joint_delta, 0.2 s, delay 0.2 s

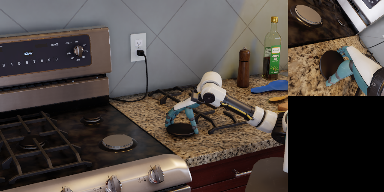R joints 13 44 112 32 -84 24, 482 -421 1058, 2 -1 -100, 98 -18 2, 96, tips 16 -14 122, 21 113 120, 4 112 123, -12 107 121, -28 106 101. Torso joints 446. Camera 8 1244 1768, 34 -89 -32, -94 -35 -1

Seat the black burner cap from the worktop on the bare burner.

R599426485456404456500t499519505i500489503m500492501r500497501l500500500
